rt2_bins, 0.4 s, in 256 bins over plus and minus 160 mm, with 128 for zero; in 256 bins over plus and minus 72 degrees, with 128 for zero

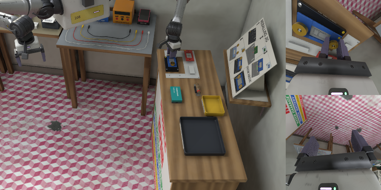R 416 -445 299, 4 2 -100, -24 -97 -3, 94. L 472 339 55, 0 0 -100, -98 20 0, 24. Base. Camera 1622 -723 1262, -56 43 -71, 56 83 5

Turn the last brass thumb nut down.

0 128 128 128 128 128 128 0 128 128 128 128 128 39 219 128 128 128
